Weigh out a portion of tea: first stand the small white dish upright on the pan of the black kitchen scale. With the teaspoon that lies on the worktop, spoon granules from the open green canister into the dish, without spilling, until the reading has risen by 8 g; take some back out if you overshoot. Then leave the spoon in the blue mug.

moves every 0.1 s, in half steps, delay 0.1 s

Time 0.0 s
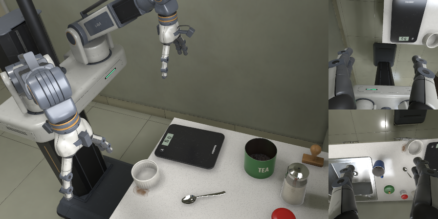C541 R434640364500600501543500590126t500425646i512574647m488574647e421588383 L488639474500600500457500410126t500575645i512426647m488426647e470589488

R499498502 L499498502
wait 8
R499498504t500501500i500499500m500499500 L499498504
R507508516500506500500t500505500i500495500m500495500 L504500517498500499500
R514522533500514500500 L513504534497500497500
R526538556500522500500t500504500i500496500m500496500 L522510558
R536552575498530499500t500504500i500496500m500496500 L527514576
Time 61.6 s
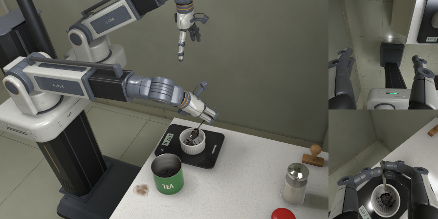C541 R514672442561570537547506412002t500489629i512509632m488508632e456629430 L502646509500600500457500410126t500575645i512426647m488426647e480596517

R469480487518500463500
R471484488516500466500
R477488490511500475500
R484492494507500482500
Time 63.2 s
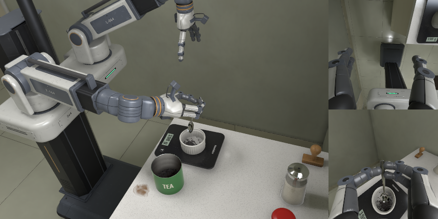C541 R505655434580539546550502413002t500489630i512509632m488508632e436632421 L502646509500600500457500410126t500575645i512426647m488426647e480596517

R455474417502496489500
R450484407502496489500
R449488406503496490500
R453490407503496490500
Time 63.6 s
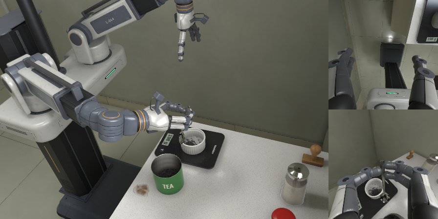C541 R495650416581532549552500415002t500488630i512509632m488508632e429630406 L502646509500600500457500410126t500575645i512426647m488426647e480596517

R461502422502498491500
R470516440501498493500
R480540465501498496500
R489562482
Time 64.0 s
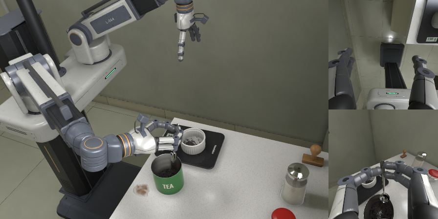C541 R488652401582526551554498416002t500488630i512509632m488508632e422634391 L502646509500600500457500410126t500575645i512426647m488426647e480596517

R495582496
R497588500
R499578502500500500500
R499560502
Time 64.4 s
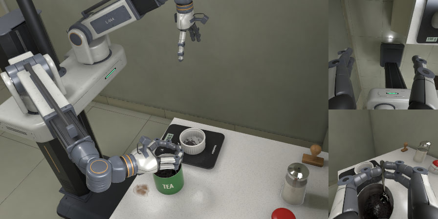C541 R487669399582525552554498416002t500488630i512509632m488508632e422648388 L502646509500600500457500410126t500575645i512426647m488426647e480596517

R500540503496500505500
R500524506491500511500
R501514511486500520500
R501510514482500524500
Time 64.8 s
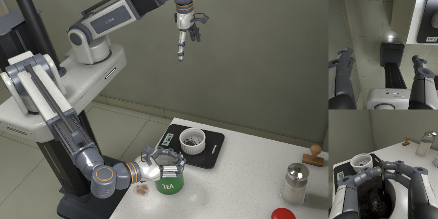C541 R487678400580531551554497416002t500488630i512509632m488507632e422655388 L502646509500600500457500410126t500575645i512426647m488426647e480596517

R497508516481500526500
R493508515481500526500
R487508518482500524500
R483510517483502523500
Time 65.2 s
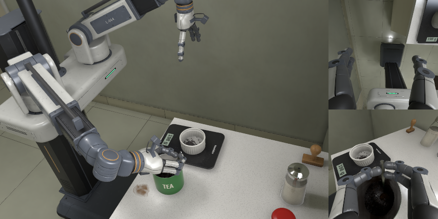C541 R486681403572553545555496416002t500488630i512509632m488507632e425647394 L502646509500600500457500410126t500575645i512426647m488426647e480596517

R478508513489502516500
R477506509492500512500
hold
hold
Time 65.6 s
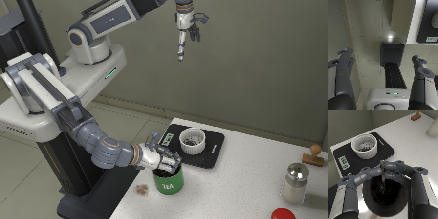C541 R482684405566564540555496416002t500488630i512509632m488508632e425643399 L502646509500600500457500410126t500575645i512426647m488426647e480596517

hold
hold
R502494504495500506500
R505490507489500509500
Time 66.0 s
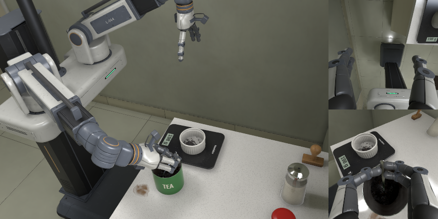C541 R482684405566564540555496416002t500488630i512509632m488507632e425642399 L502646509500600500457500410126t500575645i512426647m488426647e480596517

R511488512484502515500
R515488516480504520500
R518488516479504521500
R517488514478504523500
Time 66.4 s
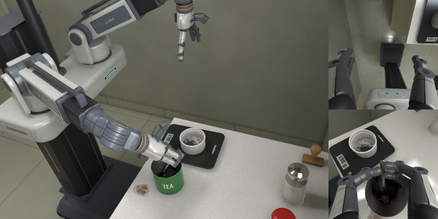C541 R485682407557576530554492416002t500488630i512508631m488507632e430636405 L502646509500600500457500410126t500575645i512426647m488426647e480596517

R518490516476504525500
R520490517476502525500
R520492517479500524500
R520492517481500526500
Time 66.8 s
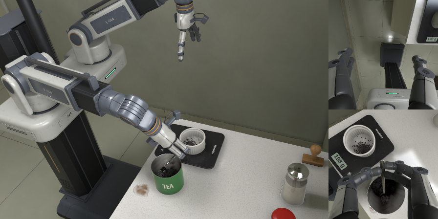C541 R489681410543589515554488417002t500488630i512508631m488507632e440628414 L502646509500600500457500410126t500575645i512426647m488426647e480596517

R520490517481500526500
R518486516482500524500
R513480509485500521500
R510472506487500515500
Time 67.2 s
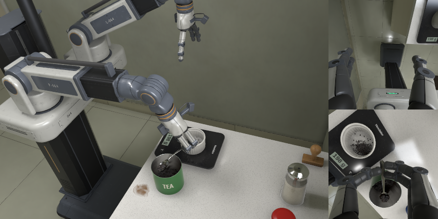C541 R492679413525597502557487419002t500488630i512508631m488507632e453623422 L502647509500600500457500410126t500575645i512426647m488426647e480596517

R509474511492500509500
R514480517
R524488534499502502500
R534496550
